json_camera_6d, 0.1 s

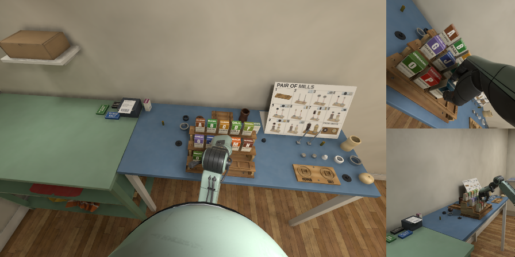R 135 121 773, 32 54 78, 10 -84 54, 13, tips 20 33 148, 21 77 151, 8 54 76, -14 52 68. Base. Head 5 50. Camera 808, 0 -64 -77
{"arm": {"position": [0.135, 0.121, 0.773], "rotation": [-0.942, 0.095, 0.321, 0.099, -0.837, 0.538], "gripper": 0.013, "thumb": [0.020, 0.033, 0.148], "index": [0.021, 0.077, 0.151], "middle": [0.008, 0.054, 0.076], "ring": [-0.014, 0.052, 0.068]}, "base": [0.000, 0.000, 0.000], "head": [0.080, 0.879]}

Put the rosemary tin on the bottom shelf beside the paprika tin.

{"arm": {"position": [0.136, 0.122, 0.777], "rotation": [-0.941, 0.089, 0.327, 0.107, -0.837, 0.537], "gripper": 0.000, "thumb": [0.020, 0.040, 0.146], "index": [0.022, 0.068, 0.148], "middle": [0.008, 0.054, 0.076], "ring": [-0.014, 0.052, 0.068]}, "base": [0.000, 0.000, 0.000], "head": [0.080, 0.879]}
